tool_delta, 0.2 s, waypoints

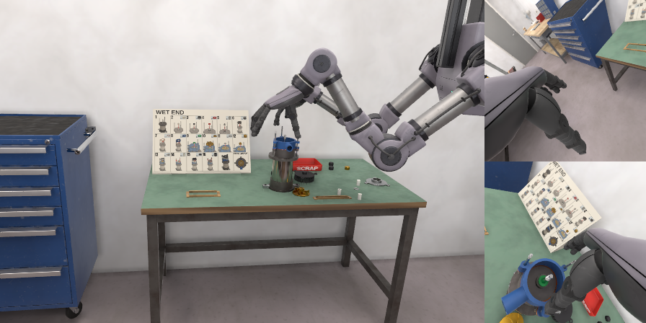R 212 353 1685, 0 100 0, -65 0 76, 96, tips 15 -11 123, 26 105 124, 5 106 126, -11 40 66, -27 37 59. L 106 240 1040, 0 100 0, 98 0 -19, 96, tips 15 12 123, 26 -105 124, 5 -106 125, -16 -106 122, -40 -102 103. Base. Camera 653, 1 30 95, 100 -4 0

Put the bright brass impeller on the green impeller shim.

R492489485500500502491t500510501i499491501m500491500r500500500l500500499 Lt500500500i500500500 B500500500
